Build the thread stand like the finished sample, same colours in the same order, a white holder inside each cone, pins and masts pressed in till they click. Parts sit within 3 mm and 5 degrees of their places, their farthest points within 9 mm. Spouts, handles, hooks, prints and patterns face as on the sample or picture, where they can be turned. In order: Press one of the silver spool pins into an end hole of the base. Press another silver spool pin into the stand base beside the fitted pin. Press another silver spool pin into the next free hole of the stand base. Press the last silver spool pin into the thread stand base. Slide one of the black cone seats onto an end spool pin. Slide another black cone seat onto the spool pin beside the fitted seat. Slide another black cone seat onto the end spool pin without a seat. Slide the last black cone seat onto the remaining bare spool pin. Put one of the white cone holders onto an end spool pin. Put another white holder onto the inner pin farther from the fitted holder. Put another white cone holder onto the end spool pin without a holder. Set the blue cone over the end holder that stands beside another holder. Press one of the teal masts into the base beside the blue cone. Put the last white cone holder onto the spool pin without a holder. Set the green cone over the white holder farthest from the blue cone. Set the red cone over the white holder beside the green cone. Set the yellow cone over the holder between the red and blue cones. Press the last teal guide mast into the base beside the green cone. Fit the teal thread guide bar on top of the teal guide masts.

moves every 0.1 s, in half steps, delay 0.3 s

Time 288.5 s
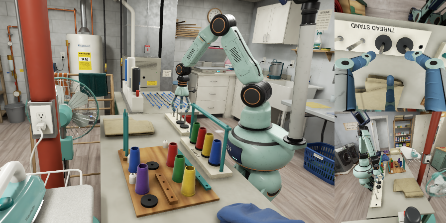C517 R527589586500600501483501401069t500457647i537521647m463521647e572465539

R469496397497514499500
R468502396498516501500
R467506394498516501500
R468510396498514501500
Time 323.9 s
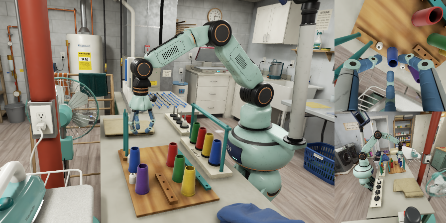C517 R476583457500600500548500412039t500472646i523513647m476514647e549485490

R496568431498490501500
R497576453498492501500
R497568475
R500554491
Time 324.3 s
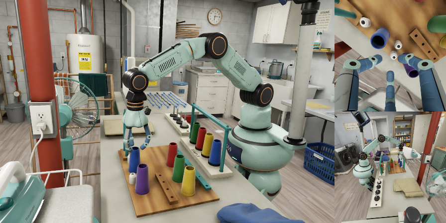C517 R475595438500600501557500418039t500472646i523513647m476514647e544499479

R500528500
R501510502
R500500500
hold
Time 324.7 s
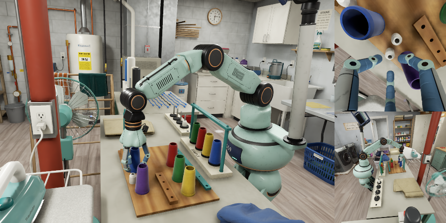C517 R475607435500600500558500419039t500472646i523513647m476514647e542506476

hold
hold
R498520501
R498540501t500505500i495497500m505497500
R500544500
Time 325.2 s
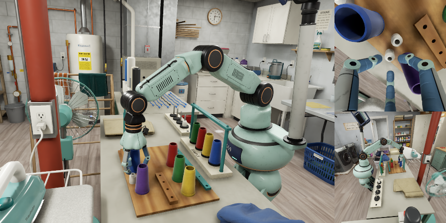C517 R475607435500600500558500419039t500472646i523513647m476514647e542506476

R500534500t500505500i495497500m505497500
R500520500t500505500i495497499m505497499
Rt500504500i495497500m505497500
Rt500505500i495497500m504497500
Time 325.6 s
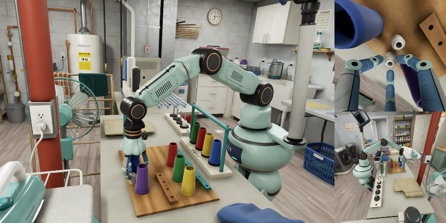C517 R474615435500600500558500419028t500477646i519511647m481511647e540510475

Rt500502499i497498498m503498498
Rt500506497i492495495m508495495
Rt500510495i487493492m513492492
R500496500i487493493
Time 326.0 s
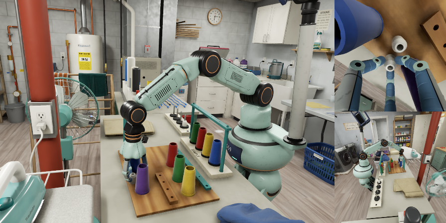C517 R474616435500600500558500419023t500480647i516509647m483510647e540511475

R501474502
R502448504
R503422512
R507406523500504500500
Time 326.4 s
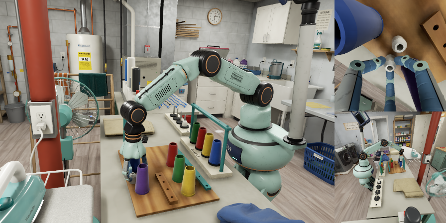C517 R474614435500600500558500419021t500481646i516508646m484509646e540509475

R513406545502506499500
R519414562502508499500
R524426577499510498500
R526440587499512498500
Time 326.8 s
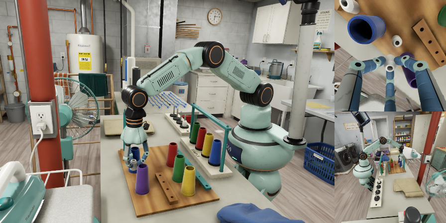C517 R476595440499600500556500417021t500481646i516508646m484509646e545496480

R528454595502514499500
R529466597502514499500
R530472601501514497500
R531480603501514497500
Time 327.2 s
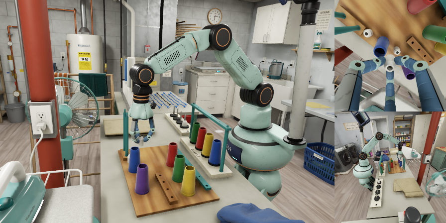C517 R481582457499600499550500413021t500481646i516508646m484509646e554481492

R532486604500514500500
R532490604500516500500
R530492605502516499500
R530496605502514499500
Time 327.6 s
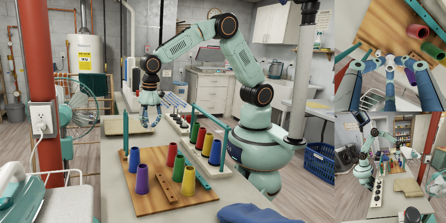C517 R487576479500600499540500408021t500481646i516508646m484509646e562471503

R531496603502514499500t500510495m512494494
R531496603502514499500
R529496603502514499500
R530496605502514499500
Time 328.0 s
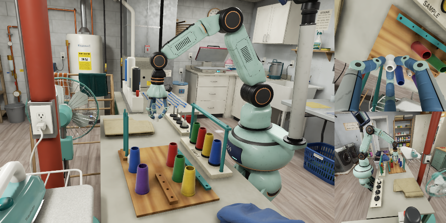C517 R494575503499600499529499404021t500481646i516508646m484509646e569465512

R531496603502514499500
R531498603502514499500
R530496605502516499500
R529496603502516499500
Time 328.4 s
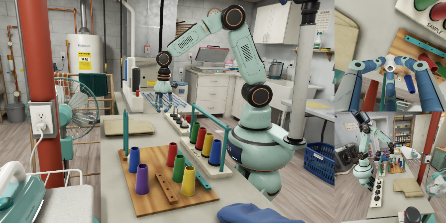C517 R500574526500600499518499402020t500481646i516509646m484509646e573462519

R529496603502514499500
R530498605502514499500
R530498605502514499500
R529498603502514499500
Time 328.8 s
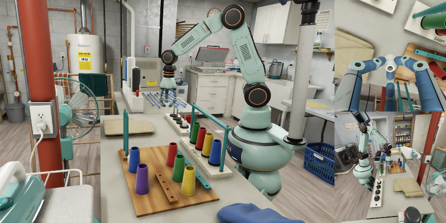C517 R508573553500600499506499400020t500481646i516509646m484509646e575462525

R529500603502514499500
R530502605502514499500
R531506607502516499500
R530510605502516499500
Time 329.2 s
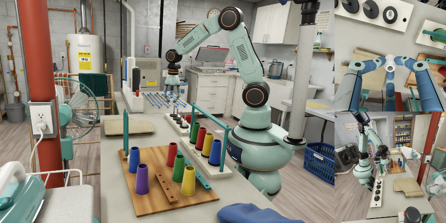C517 R514573573500600499496499400020t500481646i516509646m484509646e574463533

R529516603502514499500
R529524602502514499500
R525534585501512502500
R520544570501510502500
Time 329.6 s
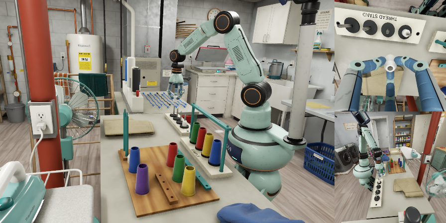C517 R521575600500600499483500401020t500481646i516509646m484509646e572467545

R512546543502506499500
R505544520
R500526504
hold
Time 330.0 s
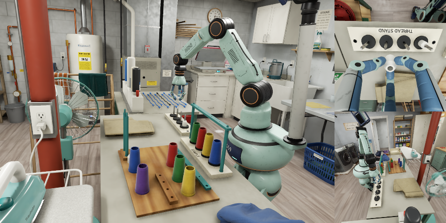C517 R526583615500600499476499403020t500481646i516509646m484509646e569474556

hold
hold
R500510500
R500522500
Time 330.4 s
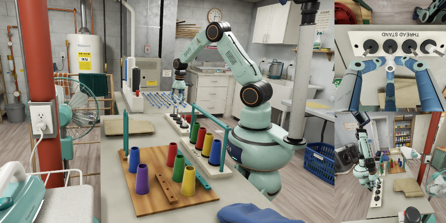C517 R526587616500600500476500403020t500481646i516509646m484509646e568475558

R500522500
R500516500
R499512498
R499512498
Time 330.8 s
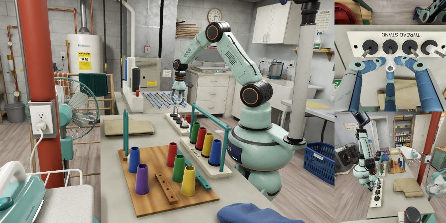C517 R526590616500600500476500403020t500481646i516509646m484509646e567477559

hold
hold
hold
R502522499
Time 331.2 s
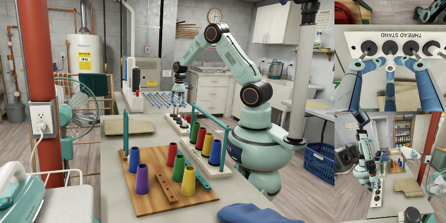C517 R526593616500600500476500403020t500481646i516509646m484509646e566478559

R500548500
R501560502
R501562502
R500552500
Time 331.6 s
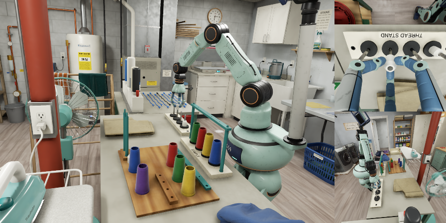C517 R526596616500600500476500403020t500481646i516509646m484509646e565480561

R500536500t500507497i490495495m509495495
R500518500501504502500t500502499i496498499m503498499
R500506500500506500500t500499500i501500500m499500500
R500500500500504500500t500498500i502501500m498501500
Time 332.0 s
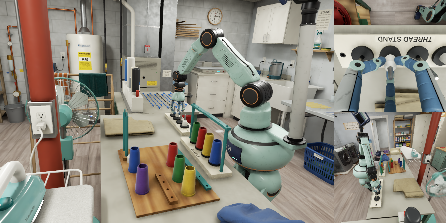C517 R526608616500600500476500403021t500481646i516509646m484509646e561485565

hold
Rt500499500
hold
R500494500t500497500i504503500m496502500
